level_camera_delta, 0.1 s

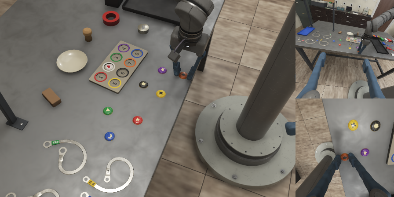R 126 760 642, 0 100 0, -93 0 37, 26. L 326 544 377, -82 46 35, 39 -1 92, 124. Camera 776, 1 82 58, 100 -1 0

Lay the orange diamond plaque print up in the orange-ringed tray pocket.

R512503495500500500500
